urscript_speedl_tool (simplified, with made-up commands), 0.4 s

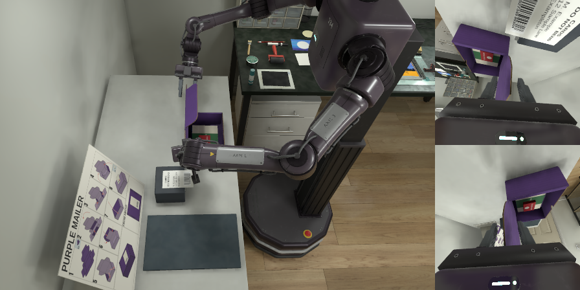R -76 999 1036, -7 69 -72, 99 -4 -13, 44. L -61 988 749, -13 68 72, -98 3 -21, 44. Base. Camera 1157, 4 79 61, 100 -5 0

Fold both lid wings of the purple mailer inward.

right: speedl(in_tool([-0.002, 0.003, -0.001, -0.01, 0.00, 0.00]), a=5)
right: rq_move(245)
left: speedl(in_tool([-0.003, -0.002, 0.035, 0.01, 0.01, 0.00]), a=5)
left: rq_move(247)
set_base([0.000, 0.000, 0.000])
